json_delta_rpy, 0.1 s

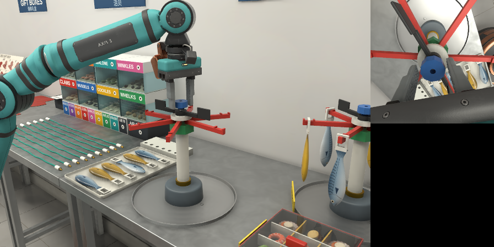R 702 -429 294, 0 0 -100, -99 -12 0, 47. Base. Camera 310 -1249 528, 42 85 -31, 89 -45 -3

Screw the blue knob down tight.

{"arm": {"rotation": {"roll": 0.1, "pitch": -0.2, "yaw": 3.4}}}
